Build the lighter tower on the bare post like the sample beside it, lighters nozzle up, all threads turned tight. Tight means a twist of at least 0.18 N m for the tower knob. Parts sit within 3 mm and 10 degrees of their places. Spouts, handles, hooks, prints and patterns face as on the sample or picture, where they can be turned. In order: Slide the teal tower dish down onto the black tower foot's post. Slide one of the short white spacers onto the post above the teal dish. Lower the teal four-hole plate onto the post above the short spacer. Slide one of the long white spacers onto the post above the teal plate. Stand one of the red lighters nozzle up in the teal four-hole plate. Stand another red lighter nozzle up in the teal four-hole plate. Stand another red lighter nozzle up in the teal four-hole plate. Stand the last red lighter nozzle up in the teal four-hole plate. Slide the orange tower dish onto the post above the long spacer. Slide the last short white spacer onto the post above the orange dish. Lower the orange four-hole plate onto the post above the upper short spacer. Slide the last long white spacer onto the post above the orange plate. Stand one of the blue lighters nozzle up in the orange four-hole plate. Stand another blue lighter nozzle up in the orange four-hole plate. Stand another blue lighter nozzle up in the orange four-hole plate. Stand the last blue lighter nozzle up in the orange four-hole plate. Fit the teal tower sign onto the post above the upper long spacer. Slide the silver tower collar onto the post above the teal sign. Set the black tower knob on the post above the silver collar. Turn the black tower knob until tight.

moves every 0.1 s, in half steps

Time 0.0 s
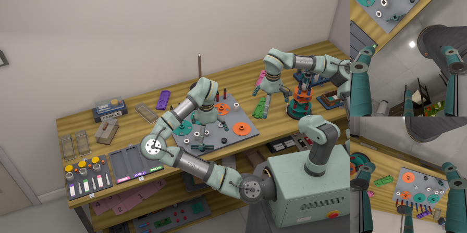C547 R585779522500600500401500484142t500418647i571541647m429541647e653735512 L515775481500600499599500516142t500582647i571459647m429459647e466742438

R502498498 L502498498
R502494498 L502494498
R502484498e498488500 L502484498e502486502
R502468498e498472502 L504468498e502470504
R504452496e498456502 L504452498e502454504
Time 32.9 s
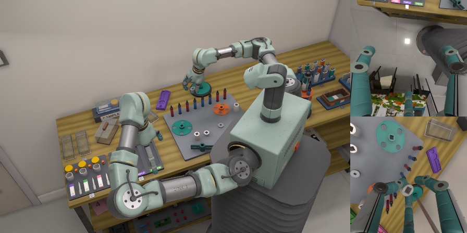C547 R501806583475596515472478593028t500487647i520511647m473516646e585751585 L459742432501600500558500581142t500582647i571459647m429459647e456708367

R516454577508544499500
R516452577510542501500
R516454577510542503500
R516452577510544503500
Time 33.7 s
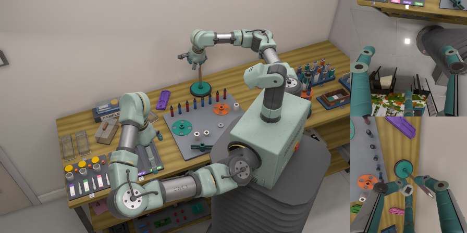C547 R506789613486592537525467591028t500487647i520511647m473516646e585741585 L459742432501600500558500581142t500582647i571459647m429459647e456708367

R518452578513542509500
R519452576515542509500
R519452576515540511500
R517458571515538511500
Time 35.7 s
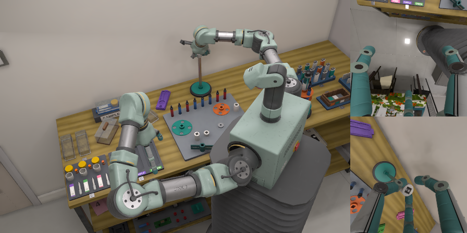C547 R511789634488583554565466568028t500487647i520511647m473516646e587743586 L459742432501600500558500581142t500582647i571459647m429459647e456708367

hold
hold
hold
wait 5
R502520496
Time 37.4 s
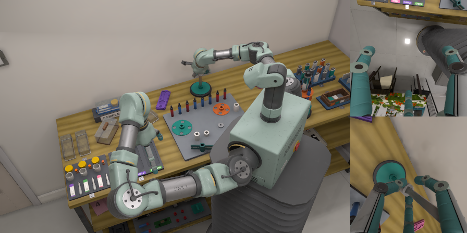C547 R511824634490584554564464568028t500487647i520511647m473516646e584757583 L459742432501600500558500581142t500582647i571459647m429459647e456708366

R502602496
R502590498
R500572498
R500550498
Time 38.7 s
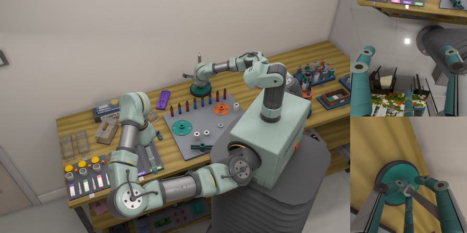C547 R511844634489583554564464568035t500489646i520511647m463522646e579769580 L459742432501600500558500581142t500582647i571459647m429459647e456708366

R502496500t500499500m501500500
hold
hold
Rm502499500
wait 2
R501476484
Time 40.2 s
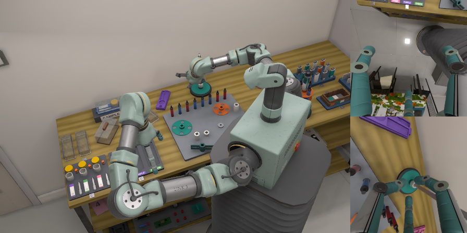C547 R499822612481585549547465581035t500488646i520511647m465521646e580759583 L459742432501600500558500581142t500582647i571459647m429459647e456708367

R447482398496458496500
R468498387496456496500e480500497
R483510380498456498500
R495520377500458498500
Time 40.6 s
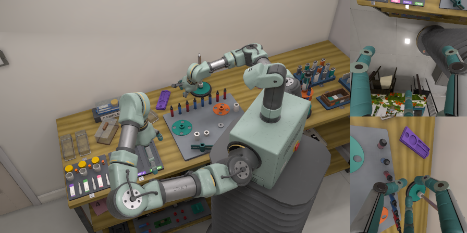C547 R491821592471587540522465591035t500488646i520511647m465521646e577758582 L459742432501600500558500581142t500582647i571459647m429459647e456708366

R501524376500458500500
R503526376502458500500
R503526376502458500500
R503524378504460502500
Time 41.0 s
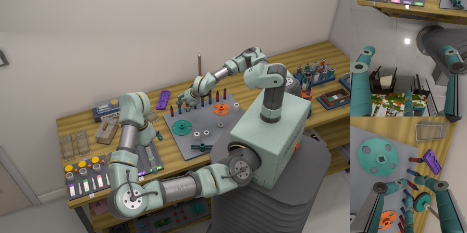C547 R491826569461586533497464593035t500488646i520511647m465521646e576763581 L459742432501600500558500581142t500582647i571459647m429459647e456708367

R504522384504462502500
R505518404504468502500
R503514430504476502500e481516489
R503506462
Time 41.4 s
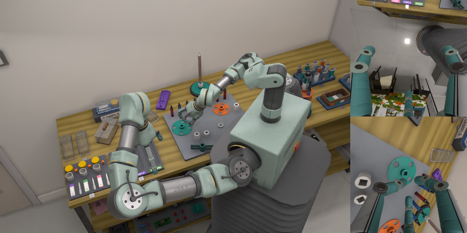C547 R491830550454585526478461590035t500488646i520511647m465521646e573769578 L459742432501600500558500581142t500582647i571459647m429459647e456708367

R503502484
hold
hold
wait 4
R502498502
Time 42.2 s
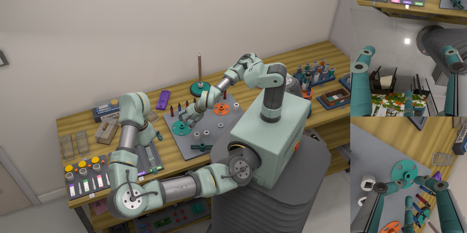C547 R491830548453585525477461589035t500488646i520511647m465521646e572769578 L459742432501600500558500581142t500582647i571459647m429459647e456708366

hold
hold
hold
R492520505
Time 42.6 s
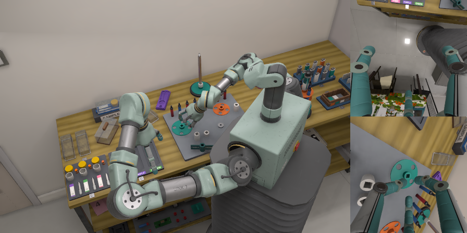C547 R491830549453585525477461589035t500488646i520511647m465521646e572769578 L459742432501600500558500581142t500582647i571459647m429459647e456708366

R479542513
R469560518
R466562522
R473552518
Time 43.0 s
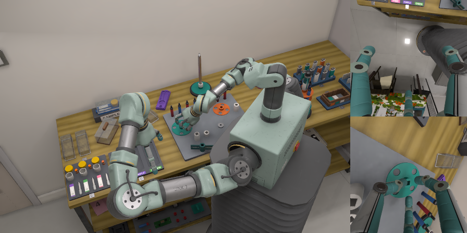C547 R485841552453585525477461589035t500488646i520511647m465521646e570774575 L459742432501600500558500581142t500582647i571459647m429459647e456708366

R481540515
R487526511
R491520509
R496512506
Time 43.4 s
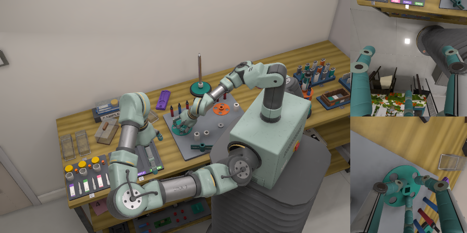C547 R483847554453585525477461589035t500488646i520511647m465521646e569777573 L459742432501600500558500581142t500582647i571459647m429459647e456708366

hold
hold
hold
Rm508495500
hold
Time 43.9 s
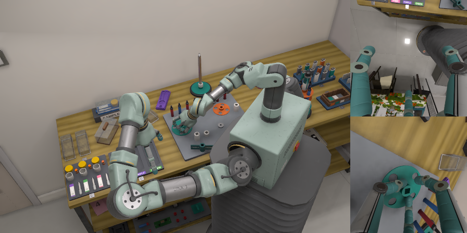C547 R482847554453585525477461589032t500488646i520511647m468519646e569777573 L459742432501600500558500581142t500582647i571459647m429459647e456708366

hold
hold
Rt500501501m503497501
Rt500502501m504496501
Rt500503500m505495501
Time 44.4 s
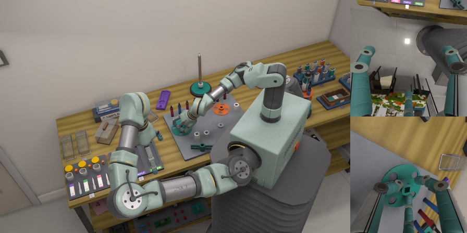C547 R482847554453585525477461589029t500488648i520511647m472517647e569777573 L459742432501600500558500581142t500582647i571459647m429459647e456708366

Rt500503499m505495500
Rt500503498m505495498
Rt500503497m504495497
hold
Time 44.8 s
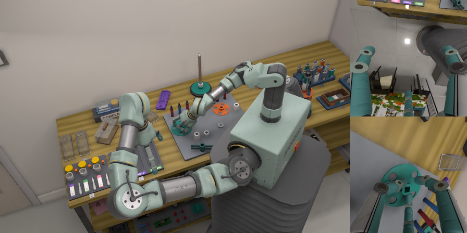C547 R482847554453585525477461589029t500488647i520511647m472516647e569777573 L459742432501600500558500581142t500582647i571459647m429459647e456708366

hold
hold
R502476500
R504452502e497470514
R511424513
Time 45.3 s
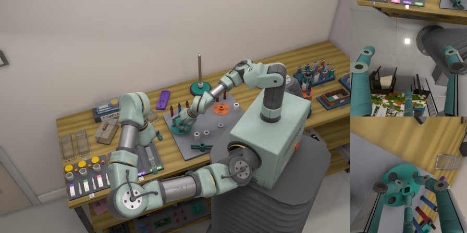C547 R482842555453585525477461589029t500488646i520511647m472516647e569775574 L459742432501600500558500581142t500582647i571459647m429459647e456708366

R522412526
R537404545
R546402559500498500500
R553404568
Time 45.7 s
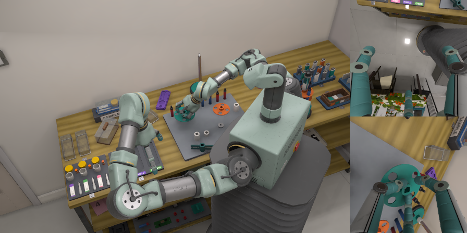C547 R489826563453585525477460589029t500488646i520511647m472515647e576765580 L459742432501600500558500581142t500582647i571459647m429459647e456708367

R555402570
R555402568
R553402568e573430517
R553402568
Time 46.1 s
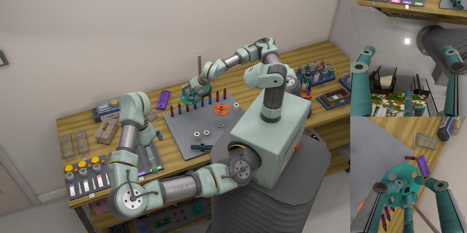C547 R498808576453584525476461589029t500488646i520511647m472515647e590752585 L459741432501600500558500581142t500582647i571459647m429459647e456708367

R553404570
R553404570
R553404570
R551404574
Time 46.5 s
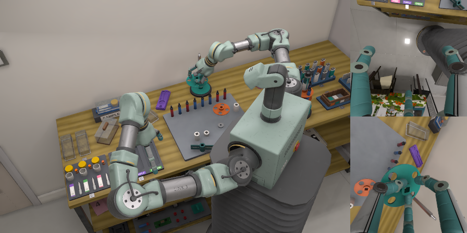C547 R508791589453585525476461589029t500488646i520511647m472515647e604743586 L459742432501600500558500581142t500582647i571459647m429459647e456708367

R548410580
R537424593500498498500
R526440606
R512460617
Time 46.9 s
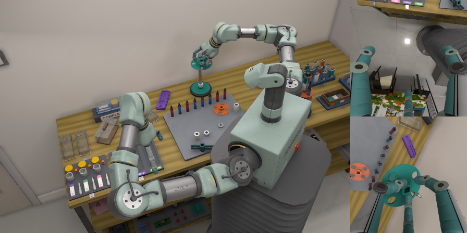C547 R514778607453585524475461589029t500488646i520511647m472515647e611738585 L460741432501600500558500581142t500582647i571459647m429459647e456708367

R501478622
R491490620
R490500608
R492512578
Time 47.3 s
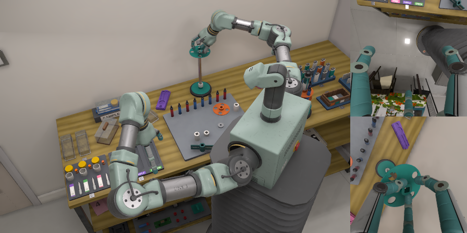C547 R512777628453585524475462589029t500488646i520511647m472515647e605738586 L459742432501600500558500581142t500582647i571459647m429459647e456708367

R499524544
R501520516
hold
R500500498
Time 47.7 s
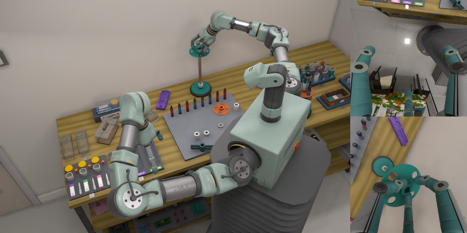C547 R512780632453585524475461589029t500488646i520511647m472515647e602740586 L460741432501600500558500581142t500582647i571459647m429459647e456708366

hold
hold
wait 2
R502496496
R502494494
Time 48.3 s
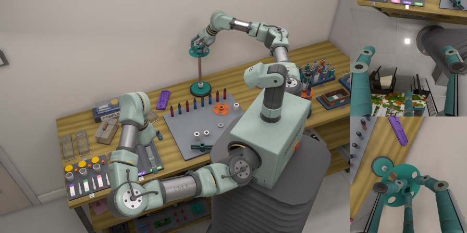C547 R512781632453585524475461589029t500488646i520511647m472515647e602740586 L459741432501600500558500581142t500582647i571459647m429459647e456708366

hold
R500496496
hold
hold
R500504496504500500500
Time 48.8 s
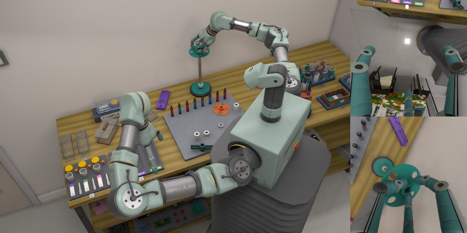C547 R512780632453585524475461589029t500488646i520511647m472515647e602740586 L459741432501600500558500581142t500582647i571459647m429459647e456708367

R500512494506500500500
R500520494506500498500
R502520496
R502522498502500500500
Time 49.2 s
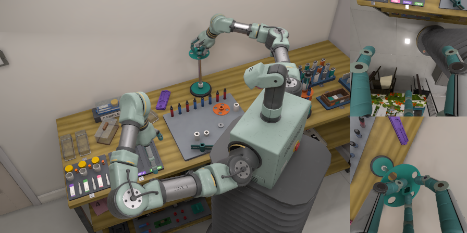C547 R511784632454584527475458587029t500488646i520511647m472515647e603741586 L460741432501600500558500581142t500582647i571459647m429459647e456708367

R502522498
R502522498
R502520496
R502512496
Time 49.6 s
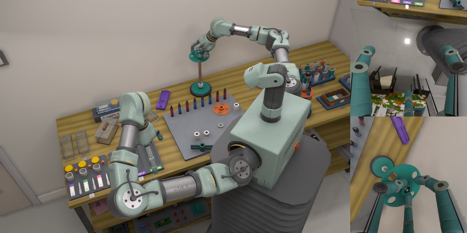C547 R511788632453584527475458587029t500488646i520511647m472515647e603743586 L459741432501600500558500581142t500582647i571459647m429459647e456708367

hold
hold
hold
R500524498
R500552498
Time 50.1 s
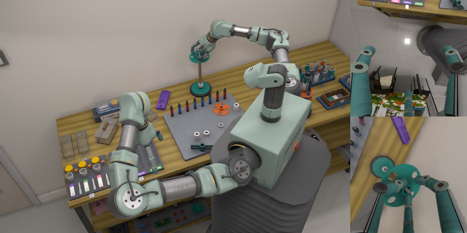C547 R511790632453584527475458587029t500488646i520511647m472515647e603744586 L459741432501600500558500581142t500582647i571459647m429459647e456708367

R500586498e490528499
R500600498
R500612498
R502614496
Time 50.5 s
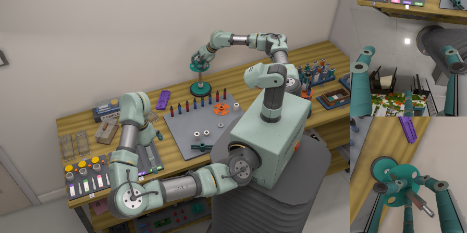C547 R511808632453584527475458587029t500488646i520511647m471515647e602750585 L459742432501600500558500581142t500582647i571459647m429459647e456708367

R502614496
R502612496
R500602496
R500586496
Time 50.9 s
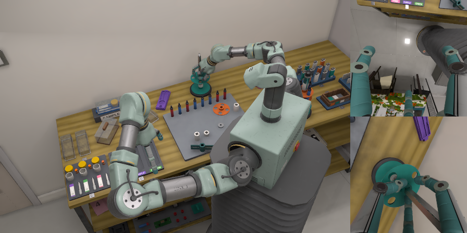C547 R511829632453584527475458587029t500488646i520511647m471516647e599759584 L460741432501600500558500581142t500582647i571459647m429459647e456708367

R500560498
R500538498
R500516498
hold
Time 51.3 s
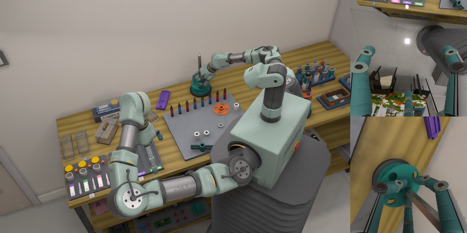C547 R511838632453584527475458587029t500488646i520511647m471516647e597764583 L459741432501600500558500581142t500582647i571459647m429459647e456708367

hold
R502498496
hold
Rt500500501m492504500
Rm489506500
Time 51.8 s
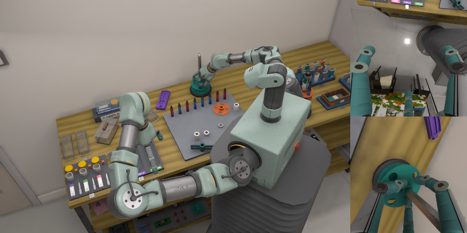C547 R511838631453584527475458587031t500488646i520511647m468517647e597764583 L459741432501600500558500581142t500582647i571459647m429459647e456708367

Rt500500502m488506500
Rt500500501m494504500
Rm501500500
Rt500498500m504498500
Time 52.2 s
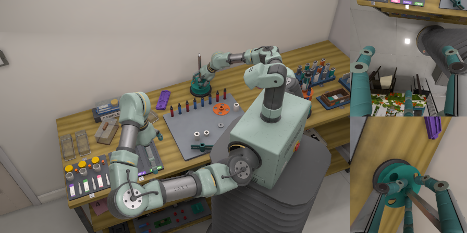C547 R511838631453584527475458587036t500489647i520511647m462522647e597764583 L459741432501600500558500581142t500582647i571459647m429459647e456708367

Rt500498499
Rt500497498
hold
Rt500499500
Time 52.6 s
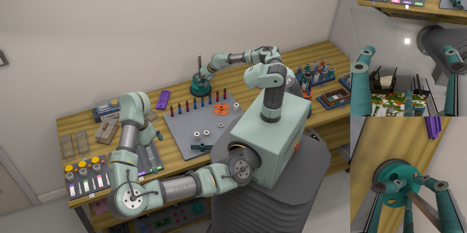C547 R511838631453584527475458587036t500486645i520511647m464520647e597764583 L459742432501600500558500581142t500582647i571459647m429459647e456708367

Rt500501501
Rt500502501
Rt500503502
hold
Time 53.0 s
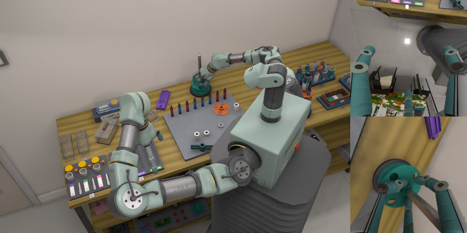C547 R511838631453584527475458587034t500489647i520511647m464520647e597764583 L459741432501600500558500581142t500582647i571459647m429459647e456708367

R502492496t500501500
R513474489t500499499
R526452480
R546428471
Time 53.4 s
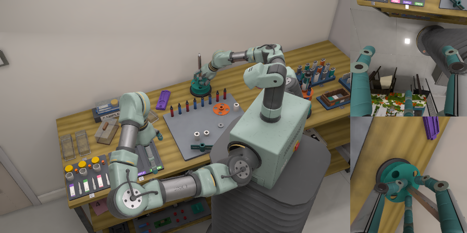C547 R514833629453584527475458587034t500489647i520511647m464520647e600762583 L459742432501600500558500581142t500582647i571459647m429459647e456708367

R560418470500496498500
R566434477498484494500m500501500
R563464487497470488500
R561488494497460486500
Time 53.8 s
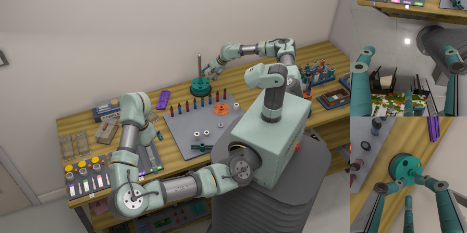C547 R526823626455586522463460584034t500488647i520511647m464521647e613754583 L460741432501600500558500581142t500582647i571459647m429459647e456708367

R562500500497458486500
R566504499497456488500
R567504493497456488500
R563502487497454490500
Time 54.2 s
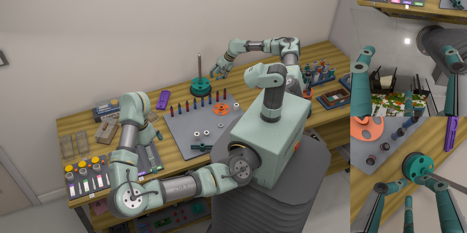C547 R537825625458590508439465571034t500488647i520511647m464521647e618753582 L459742432501600500558500581142t500582647i571459647m429459647e456708367

R558502478497454492500
R554502472496454494500
R549502465496456494500
R545502457496456496500 L500498498
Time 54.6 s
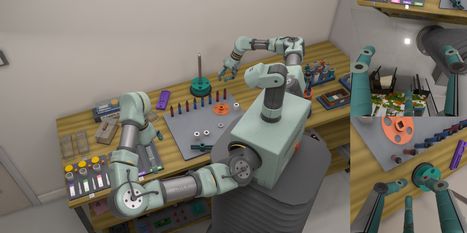C547 R547826620461592494420469551034t500488647i520511647m464521647e623752581 L460741432501600500558500581142t500582647i571459647m429459647e456708367

R544502451494456498500
R540500447494454500500
R540500445494454502500
R538500445494454504500
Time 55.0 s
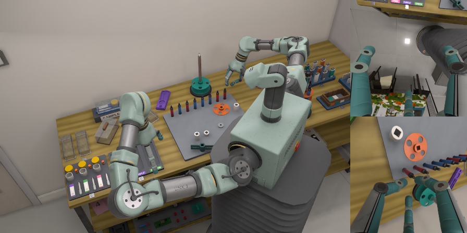C547 R555826610465592480408471527034t500488647i520511647m464521647e627751579 L460741432501600500558500581142t500582647i571459647m429459647e456708367

R538500445494456504500
R538500445492456505500
R538502445491456507500
R540502447491456509500
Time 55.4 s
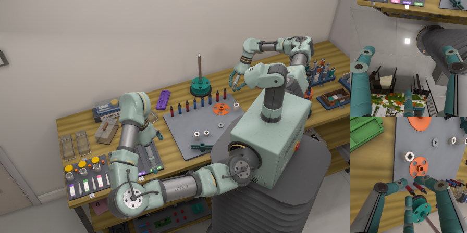C547 R562827600469589467405468502034t500488647i520511647m464521647e631750578 L460741432501600500558500581142t500582647i571459647m429459647e456708367

R538502447491456509500
R536500450491460509500
R531500456491466509500
R520500471495478508500
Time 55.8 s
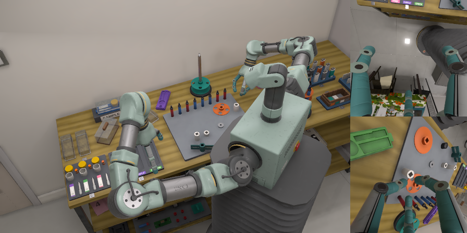C547 R568827592473585455410462482034t500488647i520511647m464521647e634749577 L460741432501600500558500581142t500582647i571459647m429459647e456708367

R509498485498490504500
hold
hold
hold
R493520487e488508505
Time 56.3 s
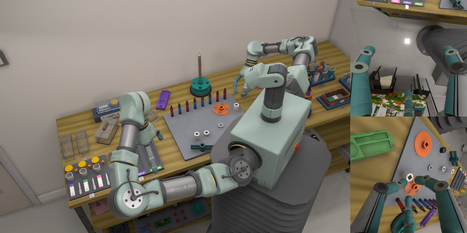C547 R569827591473585454410461480034t500488647i520511647m464521647e635749577 L460741432501600500558500581142t500582647i571459647m429459647e456708367

R486542477e479514509
R480562466500498500500
R481562464
R482552469
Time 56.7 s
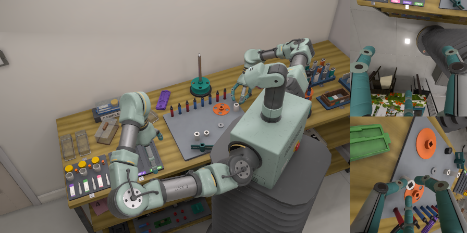C547 R565838585474585454410461479034t500488647i520511647m464521647e631752578 L459741432501600500558500581142t500582647i571459647m429459647e456708367

R486538477
R489526483
R491522485
hold
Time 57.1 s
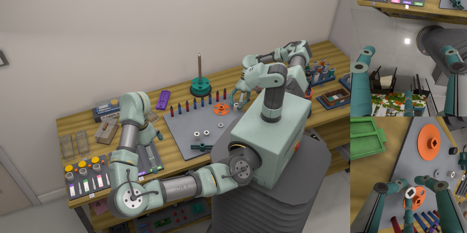C547 R563844583473585454410461479034t500488647i520511647m464521647e629755578 L460741432501600500558500581142t500582647i571459647m429459647e456708367

R496504494
hold
hold
hold
Rm508495500
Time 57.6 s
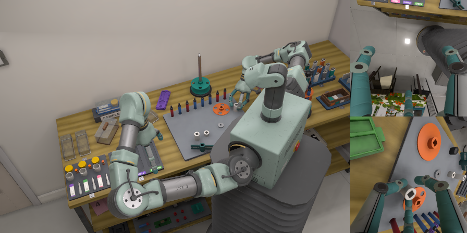C547 R563844582473585454410461479034t500488647i520511647m464521647e629756578 L460741432501600500558500581142t500582647i571459647m429459647e456708367

hold
hold
hold
Rm504497499
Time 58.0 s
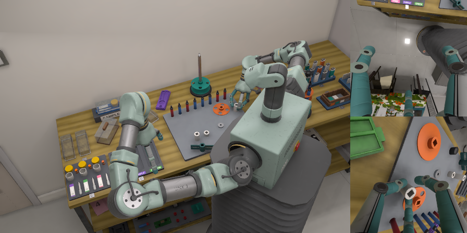C547 R563844582473585454410461479030t500488647i520511647m470517647e629756578 L460741432501600500558500581142t500582647i571459647m429459647e456708367

Rm506496498
Rm507496497
Rt500502500m507495497
Rm507495497
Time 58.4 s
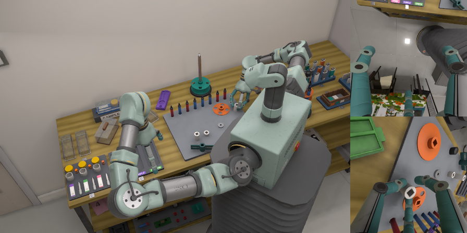C547 R563844582473585454410461479029t500487647i520511647m473516646e629756578 L460741432501600500558500581142t500582647i571459647m429459647e456708367

Rt500504499m506495498
hold
hold
hold
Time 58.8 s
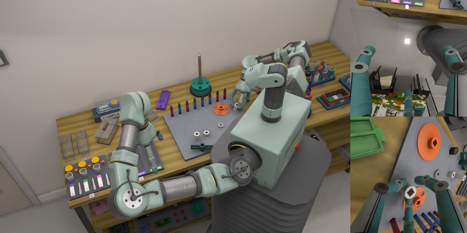C547 R563844582473585454410461479028t500487648i520511647m473516646e629756578 L460741432501600500558500581142t500582647i571459647m429459647e456708367

R502476498
R500454498500500498500
R492432499502506496500
R482426501503516492500
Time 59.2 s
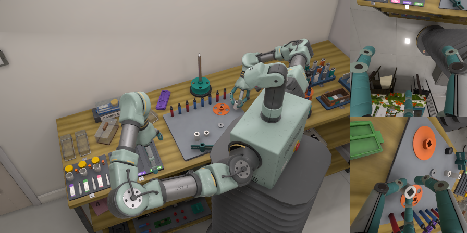C547 R562838582474585454410462480029t500487648i520511647m473516646e631753578 L460741432501600500558500581142t500582647i571459647m429459647e456708367

R470428500505526488500
R460436501507534484500
R454442501507538484500
R452444503507540484500
